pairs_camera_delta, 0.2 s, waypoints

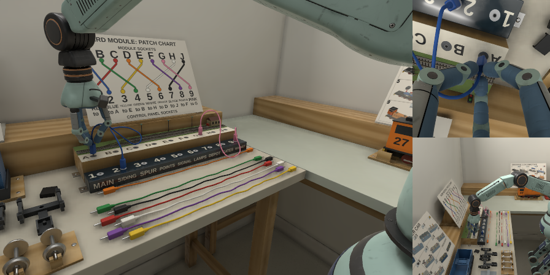R -296 3 619, -2 91 41, -93 14 -35, 9, tips 0 -13 146, 10 6 146, -12 7 147. Base. Camera 326, 4 -94 -33

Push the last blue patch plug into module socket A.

position x=+0 y=+0 z=+1 rotation rx=-4.7 ry=-0.4 rz=+0.6 grip=-3 thumb thumb_x=+0 thumb_y=+1 thumb_z=+0 index index_x=-1 index_y=-1 index_z=+0 middle middle_x=+2 middle_y=-1 middle_z=-1 | base forward=+0 left=+0 turn_left=+0.0
